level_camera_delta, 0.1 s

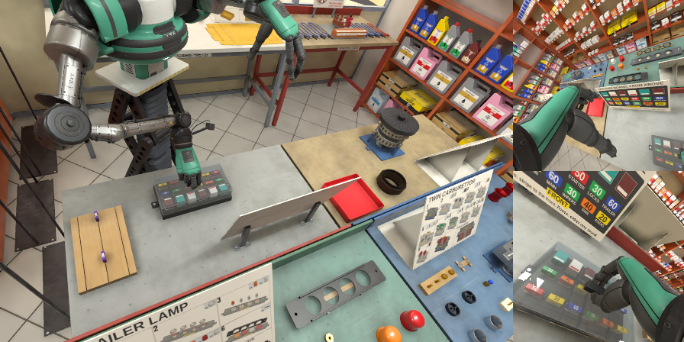R -78 787 615, 5 100 -3, 41 -4 -91, 10, tips 13 32 123, 23 57 125, 6 58 124, -10 42 56, -22 42 51. L 99 315 633, 0 100 0, -87 0 49, 96, tips 15 12 123, 21 -106 124, 4 -106 125, -13 -107 122, -28 -104 102. Base. Camera 871, 14 74 66, 98 -19 0

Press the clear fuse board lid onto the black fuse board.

R499515501501500501490t503518495i499491497m500493498r500500500l501499500 L503501497500500500500 B500500500
